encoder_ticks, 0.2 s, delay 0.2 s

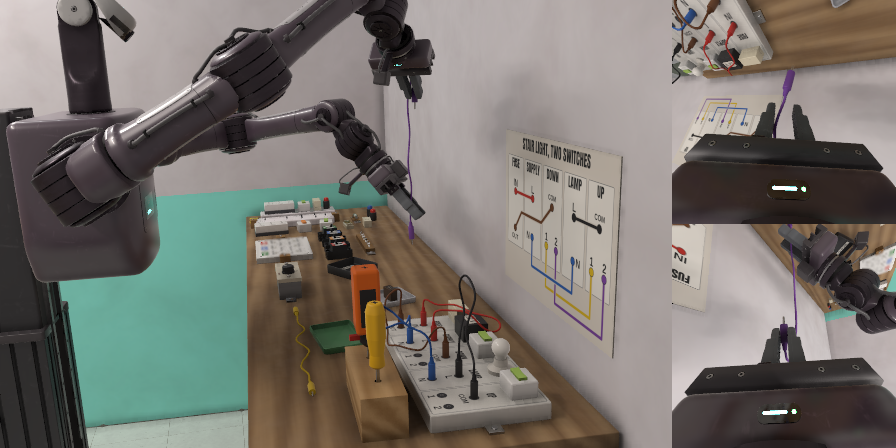R joints 119 9 -83 52 -67 24 89, 650 88 483, 37 65 -67, -87 50 0, 10. L joints 89 49 -81 91 -56 -6 107, 667 154 224, 56 -38 -74, 42 90 -14, 24. Torso joints 693. Base. Camera 337 -1224 546, 11 97 -23, 99 -12 -5
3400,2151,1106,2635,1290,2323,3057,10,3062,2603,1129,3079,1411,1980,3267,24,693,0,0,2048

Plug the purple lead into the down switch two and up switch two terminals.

3400,2151,1107,2635,1290,2323,3057,0,3053,2609,1128,3096,1416,1970,3272,24,693,0,0,2048
